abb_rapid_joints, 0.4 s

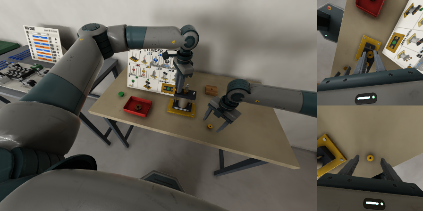R joints 86 43 -98 122 -99 82 -60, 500 -189 41, 0 0 -100, -64 -77 0, 82. L joints 96 20 -91 96 -85 91 16, 603 38 167, 0 1 -100, 86 51 1, 26. Torso joints 727. Base. Head 16 51. Camera 129 20 586, 60 17 -78, 27 -96 0
T_ROB_R: MoveAbsJ [85.8,43.2,-98.3,122.1,-99.0,82.3,-60.5], vmax, fine, tool0;
T_ROB_R: g_MoveTo 81.8;
T_ROB_L: MoveAbsJ [95.6,19.9,-90.9,95.6,-85.1,90.8,16.0], vmax, fine, tool0;
T_ROB_L: g_MoveTo 25.5;
Set_torso [726.9];
Set_base [0.0,0.0,0.0];
Set_head [15.6,51.1];

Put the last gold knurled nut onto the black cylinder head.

T_ROB_L: MoveAbsJ [94.3,20.0,-89.0,95.8,-86.3,92.0,-37.8], vmax, fine, tool0;
T_ROB_L: g_MoveTo 0.0;
Set_head [15.6,51.0];
